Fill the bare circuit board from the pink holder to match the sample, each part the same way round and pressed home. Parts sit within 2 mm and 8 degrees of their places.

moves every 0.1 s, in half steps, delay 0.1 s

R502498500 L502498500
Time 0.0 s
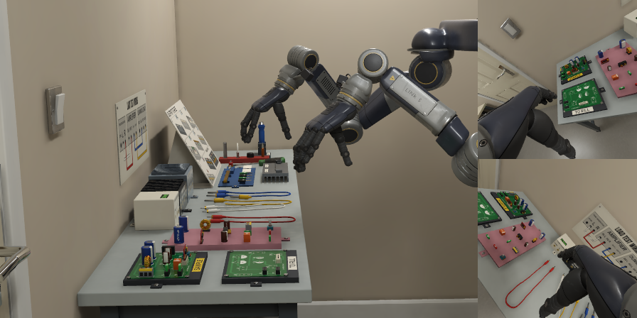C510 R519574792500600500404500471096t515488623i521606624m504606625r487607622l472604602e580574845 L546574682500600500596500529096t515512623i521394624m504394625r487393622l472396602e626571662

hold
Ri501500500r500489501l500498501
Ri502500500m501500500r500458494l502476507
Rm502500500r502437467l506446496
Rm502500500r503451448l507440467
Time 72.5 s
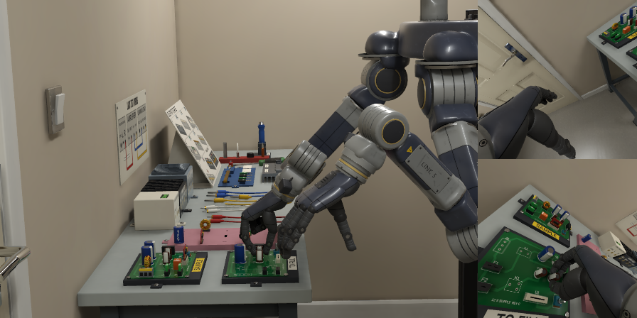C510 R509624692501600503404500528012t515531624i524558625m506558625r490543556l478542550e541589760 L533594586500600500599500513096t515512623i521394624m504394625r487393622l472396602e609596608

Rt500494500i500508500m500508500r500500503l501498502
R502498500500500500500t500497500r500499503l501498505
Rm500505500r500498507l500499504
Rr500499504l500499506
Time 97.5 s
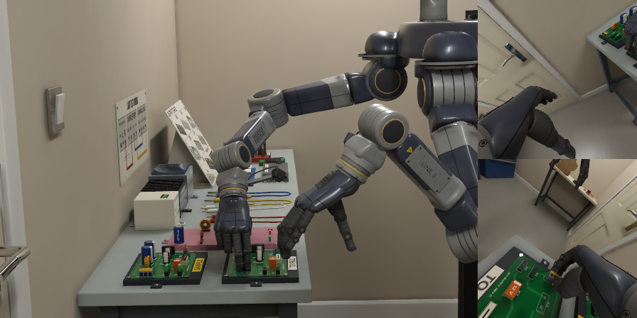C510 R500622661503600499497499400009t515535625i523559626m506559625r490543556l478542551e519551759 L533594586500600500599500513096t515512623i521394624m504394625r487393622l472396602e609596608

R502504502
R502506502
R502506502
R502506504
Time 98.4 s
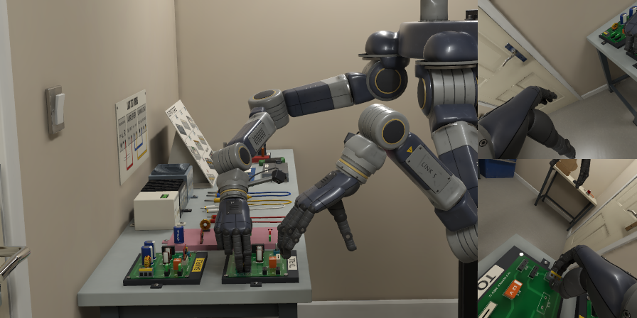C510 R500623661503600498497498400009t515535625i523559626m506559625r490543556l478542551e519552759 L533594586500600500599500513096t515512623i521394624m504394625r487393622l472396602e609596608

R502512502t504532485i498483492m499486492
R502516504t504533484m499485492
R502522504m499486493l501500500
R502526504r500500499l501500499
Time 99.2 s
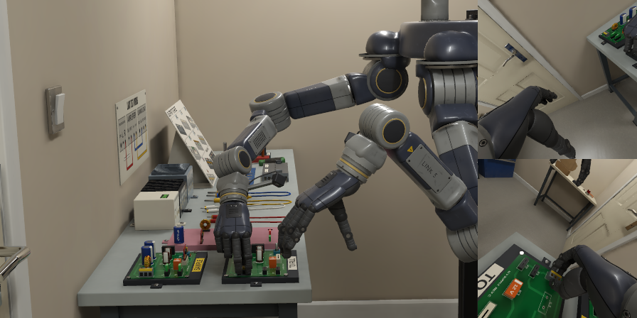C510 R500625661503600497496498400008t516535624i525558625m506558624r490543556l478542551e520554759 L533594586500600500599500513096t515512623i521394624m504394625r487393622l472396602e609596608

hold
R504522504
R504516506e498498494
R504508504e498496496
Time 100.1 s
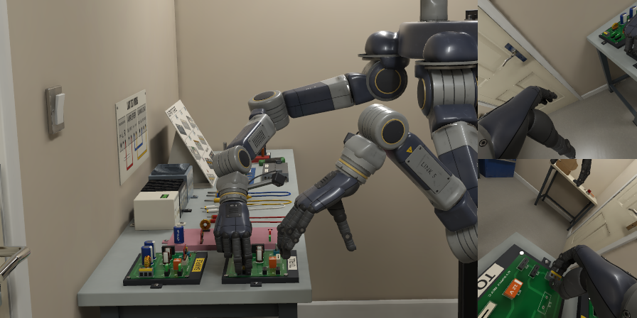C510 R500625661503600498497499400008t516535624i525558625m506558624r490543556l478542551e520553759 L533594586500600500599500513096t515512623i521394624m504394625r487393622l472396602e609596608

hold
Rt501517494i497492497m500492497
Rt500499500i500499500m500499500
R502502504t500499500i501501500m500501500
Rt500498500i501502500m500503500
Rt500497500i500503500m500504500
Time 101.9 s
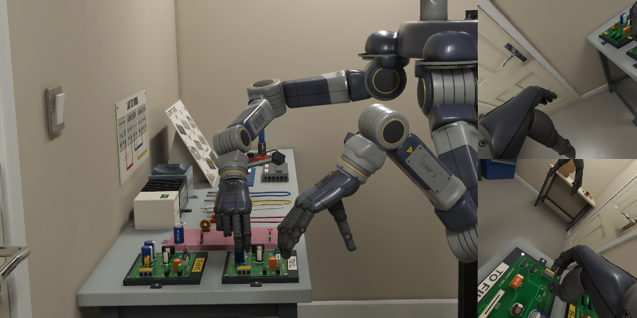C510 R500613668503600499497499400020t515529624i524564625m506564625r490540565l478540558e519546766 L533594586500600500599500513096t515512623i521394624m504394625r487393622l472396602e609596608

R505486608500500502500r500500501e527492594
R507494610e535490594
R507498610502500500500l501499501
R505500608
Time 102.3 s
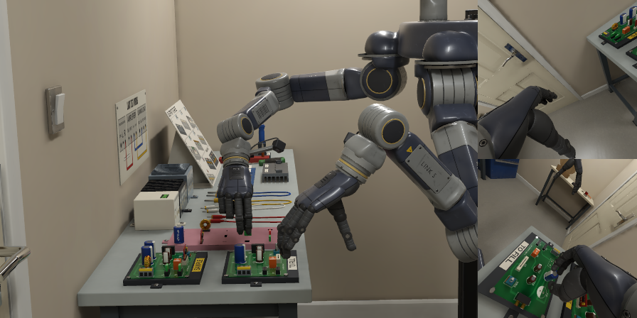C510 R501610692502600498497499400020t515529624i524564625m506564625r490541566l478540559e525543787 L533594586500600500599500513096t515512623i521394624m504394625r487393622l472396602e609596608

R505500608502500500500e558506582
R507500610e560498574
R507504610502502502500e566506568
R505510606e568512560
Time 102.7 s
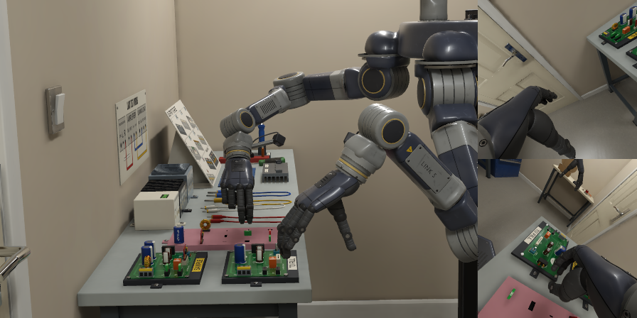C510 R502610717501600499496499400020t515529624i524564625m506564625r490540566l479539560e538544806 L533594586500600500599500513096t515512623i521394624m504394625r487393622l472396602e609596608

R505514600e562510548
R506526582e552516534
R504542558e536526518
R504546536e520526506
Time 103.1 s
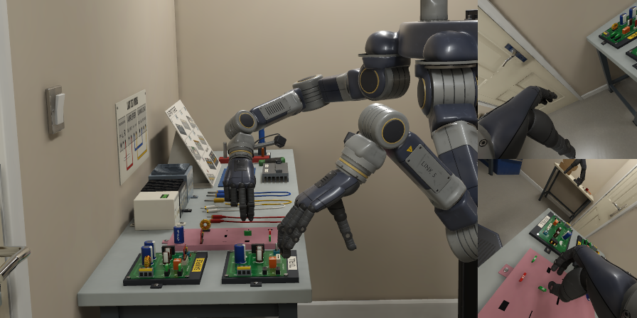C510 R503615737500600499495499400020t515529624i524564625m506564625r490540566l479539560e552547817 L533594586500600500599500513096t515512623i521394624m504394625r487393622l472396602e609596608

R502542514e506522498
R500532504
R502522500
R502514500
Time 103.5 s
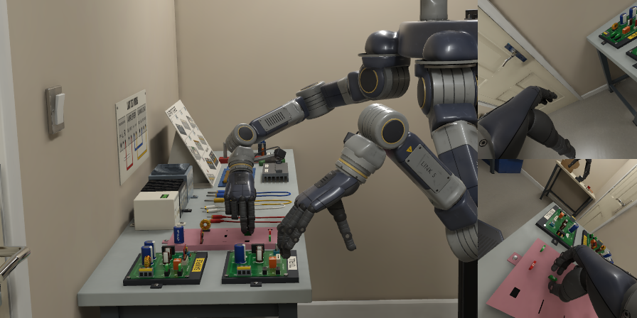C510 R503624740501600500495500400020t515529624i524564625m506564625r490540566l479539560e555552818 L533594586500600500599500513096t515512623i521394624m504394625r487393622l472396602e609596608

hold
hold
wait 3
Rt500505500i500495500m500496500
R500496502
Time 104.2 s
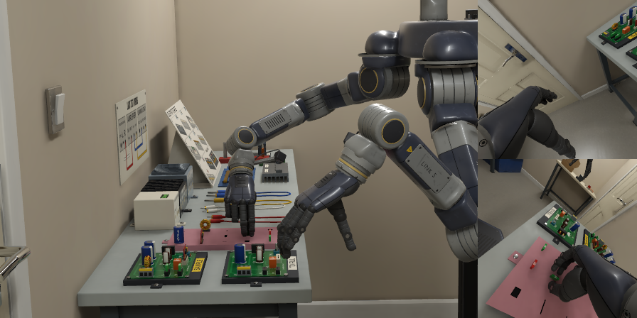C510 R503625740500600500495500400020t515529624i524564625m506564625r490540566l479539560e555553817 L533594586500600500599500513096t515512623i521394624m504394625r487393622l472396602e609596608

Ri500495500m500496500
Rt499504500i500495500m500496500
R502500500t499504500i500495500m500496500
Rt500504500i500495500m500496500
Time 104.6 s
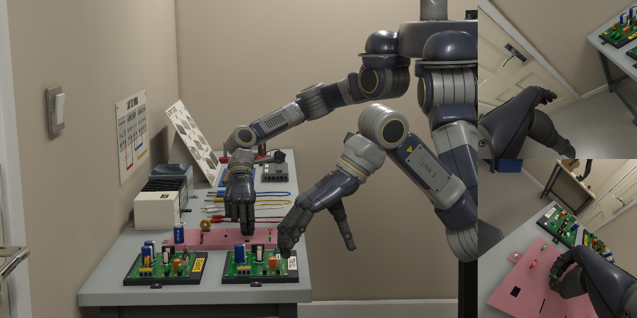C510 R503625740500600500495500400007t515535624i524557625m506558625r490540566l479539560e555553817 L533594586500600500599500513096t515512623i521394624m504394625r487393622l472396602e609596608

Rt500504500i500495500m500496500
Rt500499500i500499500m500495500
Rt500502499i499498499m501500500
Rt501507498i499496499m500499499r500500499l500500499
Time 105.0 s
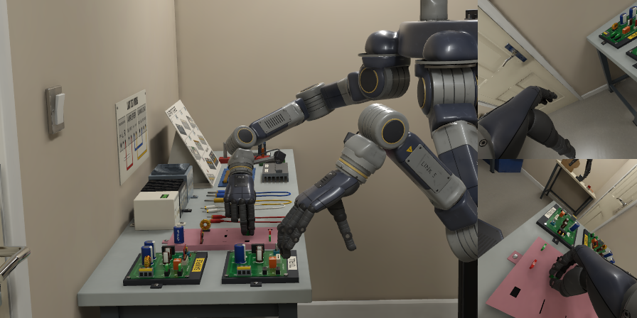C510 R503625740500600500495500400003t515536625i524554626m506554626r490540566l479539560e555553817 L533594586500600500599500513096t515512623i521394624m504394625r487393622l472396602e609596608

Rt501513496i498494498m500498498r500500497l500500497
Rt502514495i498492497m499495497l501500497
R502496500m499494497r500500497
R502492500r500500497l501501497
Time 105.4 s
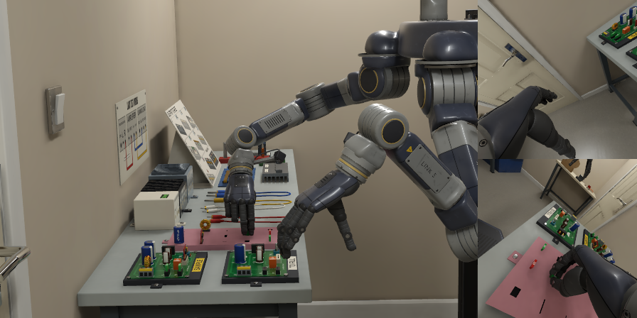C510 R503625740500600500495500400000t515539624i524553626m506555625r490540563l479539557e555553817 L533594586500600500599500513096t515512623i521394624m504394625r487393622l472396602e609596608

R502488502t501512496
R502486502r500500497l500500498
R502484500r499500497l500500498
R500482500
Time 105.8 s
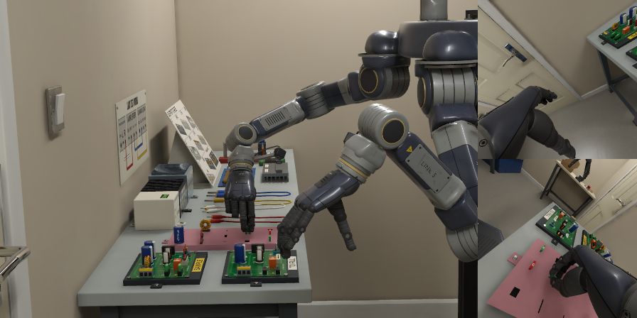C510 R503622740500600500495500400001t514538624i524553626m506555625r490540559l479540554e555552818 L533594586500600500599500513096t515512623i521394624m504394625r487393622l472396602e609596608

R500484500r500501498l500501498
R502488500
hold
R502496500r499501499l500501499
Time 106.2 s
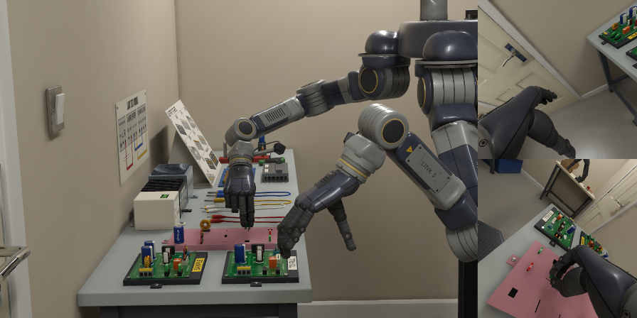C510 R503619740500600500495500400001t514538624i524553626m506555625r490541558l479540552e555551818 L533594586500600500599500513096t515512623i521394624m504394625r487393622l472396602e609596608

R502498500
hold
Rr500501499
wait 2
R504484494500504502500e496484502
R504472486500510500500
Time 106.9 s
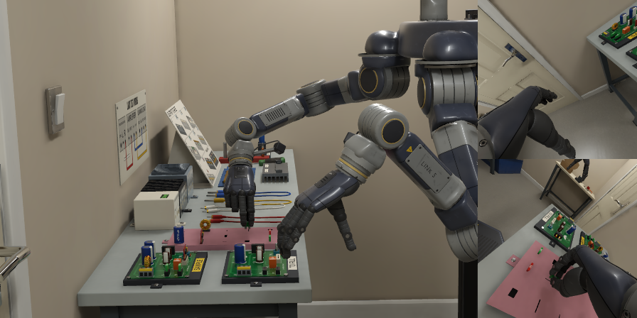C510 R503619740500600500495500400001t514538624i524553626m506555625r490542556l478541551e555551818 L533594586500600500599500513096t515512623i521394624m504394625r487393622l472396602e609596608

R506474472500518500500
R508482460500524500500
R512488450502530500500
R512492444502534500500e464450484
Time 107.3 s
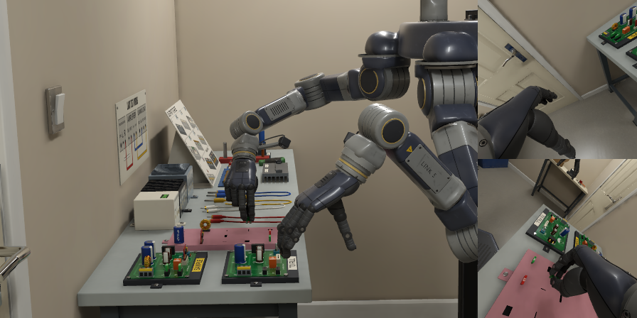C510 R504614733500600501480501402001t514538624i524553626m506555625r490542556l478541551e552543818 L533594586500600500599500513096t515512623i521394624m504394625r487393622l472396602e609596608

R512494440500536500500
R514496440500538498500
R514496440500538498500
R514498442498538500500
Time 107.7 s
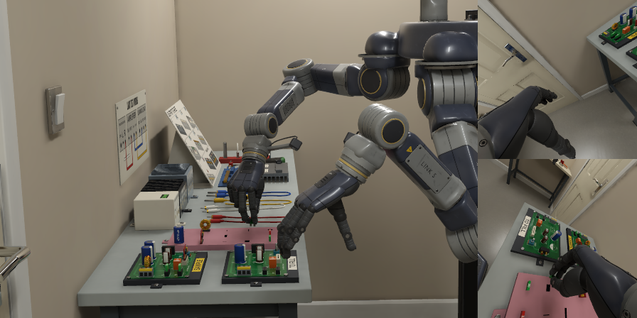C510 R507613721501600501457502410001t514538624i524553626m506555625r490542556l478541551e544535812 L533594586500600500599500513096t515512623i521394624m504394625r487393622l472396602e609596608

R512498442498538500500
R510498442500538500500
R510498442500538500500
R512498440500538500500
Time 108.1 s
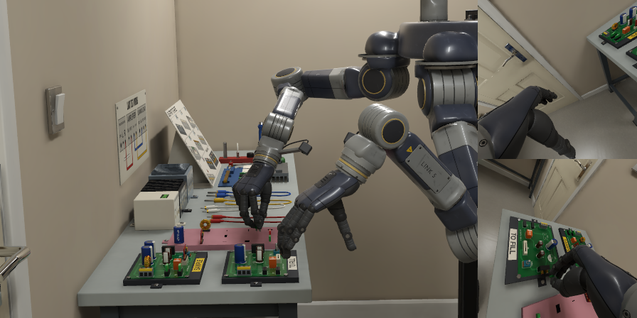C510 R509613708502600501434502425001t514538624i524553626m506555625r490542556l478541551e535543804 L533594586500600500599500513096t515512623i521394624m504394625r487393622l472396602e609596608

R512498440500538500500
R512498442500538500500e462536418
R512500444500538498500e466528412
R512500442500536498500e470522408
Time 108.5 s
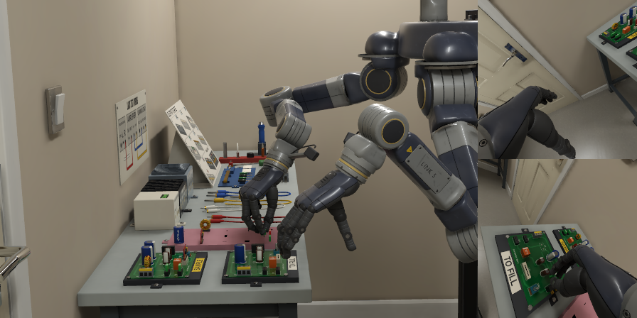C510 R512613694503600500415502447001t514538624i524553626m506555625r490542556l478541551e527554787 L533594586500600500599500513096t515512623i521394624m504394625r487393622l472396602e609596608

R514500442500536500500
R514500442500538500500
R512502442498536500500
R512502444498536500500e498512408
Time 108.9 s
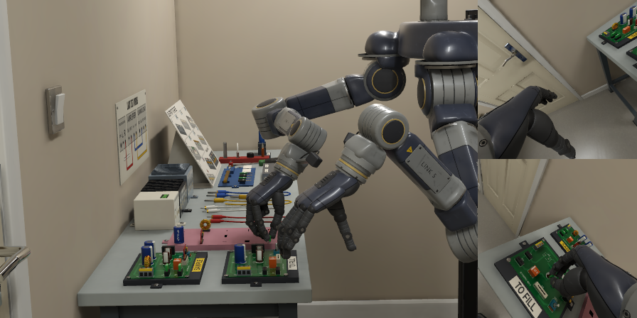C510 R515613679504600499403503477001t514538624i524553626m506555625r490542556l478541551e522560761 L533594586500600500599500513096t515512623i521394624m504394625r487393622l472396602e609596608

R512504448500534500500e502508410
R510506450500532500500e508508418
R510508456498528500500
R510512466498522500500
